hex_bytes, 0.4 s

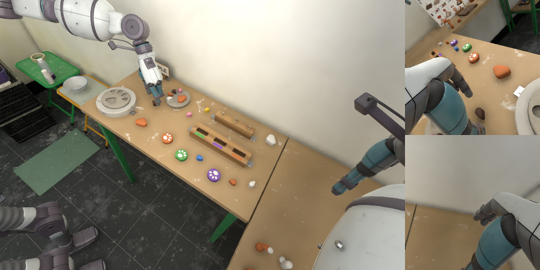R 368 343 175, 0 100 0, 87 0 50, 119, tips 21 -14 152, 30 130 154, 6 130 155. L -161 561 606, 0 100 0, -58 0 81, 38, tips 22 -18 154, 21 -99 155, 9 -54 93. Base. Camera 610, 7 80 59, 100 -8 0

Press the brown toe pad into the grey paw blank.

8008008008008008000008008008008008008008008008007FB800812800800800D038007C6801811877801800800800800800800
